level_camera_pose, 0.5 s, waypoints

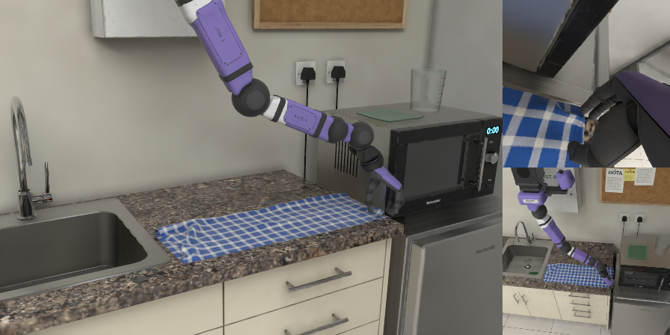R 379 525 1382, -16 99 -4, 98 16 10, 40, tips 15 20 122, 21 75 123, 4 75 123, -13 75 119, -28 77 107. Base. Camera 1451, 0 28 96, 100 -1 0
R595631595484599496598516510040t500500500i500500500m500500500r500500500l500500500 B500500500

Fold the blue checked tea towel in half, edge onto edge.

R596631599497600500596503529015t502522494i499486498m500493498r500493500l500494500
